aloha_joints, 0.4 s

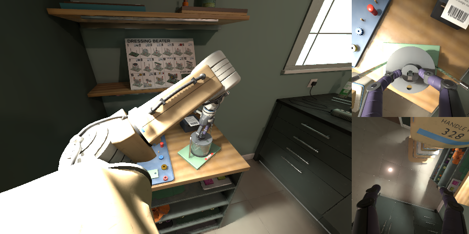R joints 170 19 -118 104 -84 71 69, 256 -203 426, 0 0 -100, 0 100 0, 126, tips 0 -74 146, 0 74 147. L joints 115 2 129 73 49 38 27, 449 484 125, -5 13 -99, 95 31 0, 33, tips 0 25 145, 0 -25 146. Torso joints 536. Base. Head 61 31. Camera 63 79 569, 42 75 -52, 87 -49 0
[2.002, 0.027, 2.258, 1.282, 0.855, 0.657, 0.467, 0.26, 0.000, 0.025, 0.145, 0.000, -0.025, 0.146, 2.964, 0.336, -2.058, 1.816, -1.463, 1.242, 1.200, 1.00, 0.000, -0.074, 0.146, 0.000, 0.074, 0.147, 0.536, 0.000, 0.000, 0.000, 1.060, 0.543]

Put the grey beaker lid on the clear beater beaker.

[1.987, 0.025, 2.249, 1.277, 0.866, 0.643, 0.477, 0.28, 0.000, 0.027, 0.145, 0.000, -0.027, 0.146, 2.967, 0.330, -2.064, 1.808, -1.466, 1.247, 1.190, 1.00, 0.000, -0.074, 0.146, 0.000, 0.074, 0.147, 0.535, 0.000, 0.000, 0.000, 1.060, 0.540]
